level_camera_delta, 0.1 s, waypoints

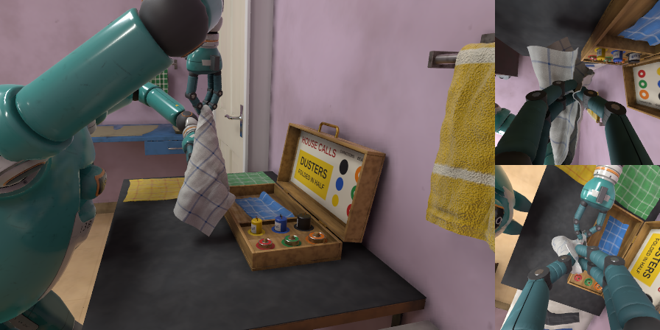R -108 80 850, -8 97 23, 72 -10 69, 0, tips 0 -6 147, 12 4 147, -12 5 148. L -103 245 899, 37 41 -84, 91 0 41, 0, tips 0 6 147, 12 -9 147, -12 -8 148. Base. Camera 413, 0 25 97, 100 -2 0

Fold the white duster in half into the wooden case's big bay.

R500500500t500509495i500493497m500492496 L500500500500500500500t500495498i500506500m500507498 B500500500
